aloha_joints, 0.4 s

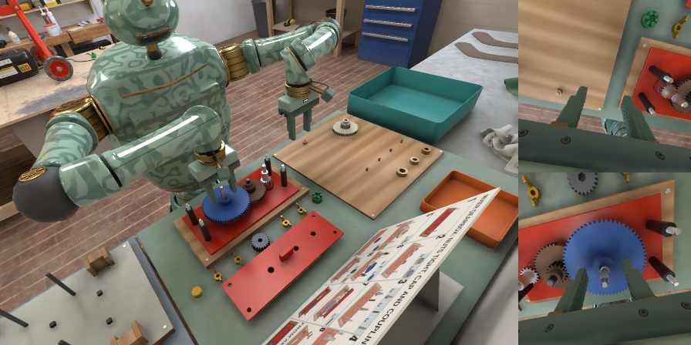R joints 109 23 -91 117 -119 107 60, 407 -47 94, 0 0 -100, 0 -100 0, 50. L joints 116 59 -90 128 -116 116 30, 408 238 141, 0 0 -100, -1 -100 0, 50. Torso joints 229. Base. Camera 878 -236 585, -63 41 -66, 63 77 -12
[2.033, 1.036, -1.579, 2.236, -2.028, 2.027, 0.526, 0.45, 1.896, 0.400, -1.590, 2.043, -2.082, 1.875, 1.047, 0.45, 0.229, 0.000, 0.000, 0.000]

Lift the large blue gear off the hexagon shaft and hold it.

[2.033, 1.037, -1.579, 2.237, -2.028, 2.027, 0.526, 0.45, 1.862, 0.400, -1.615, 2.049, -2.113, 1.847, 1.065, 0.45, 0.229, 0.000, 0.000, 0.000]
